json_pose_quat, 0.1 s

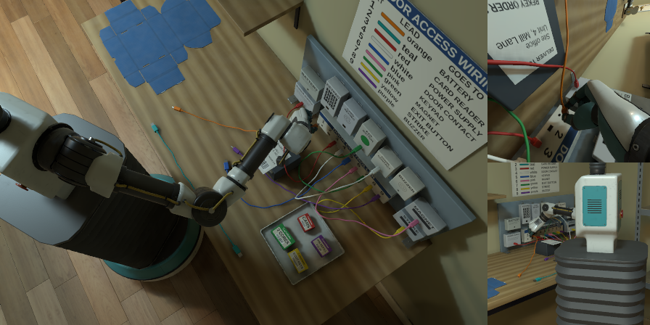R 512 -606 94, 52 -51 -68, 47 84 -26, 0, tips 13 38 125, 17 60 127, 7 45 62, -10 43 56, -22 42 51. Base. Camera -62 -709 1216, 30 21 -93, 47 -88 -5
{"arm": {"position": [0.512, -0.606, 0.094], "rotation": [0.334, 0.184, 0.899, -0.215], "gripper": 0.000, "thumb": [0.013, 0.038, 0.125], "index": [0.017, 0.060, 0.127], "middle": [0.007, 0.045, 0.062], "ring": [-0.010, 0.043, 0.056], "little": [-0.022, 0.042, 0.051]}, "base": [0.000, 0.000, 0.000]}

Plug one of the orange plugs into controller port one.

{"arm": {"position": [0.515, -0.609, 0.083], "rotation": [0.309, 0.189, 0.909, -0.206], "thumb": [0.017, 0.054, 0.120], "index": [0.019, 0.043, 0.121], "middle": [0.007, 0.045, 0.063], "ring": [-0.011, 0.043, 0.056]}}
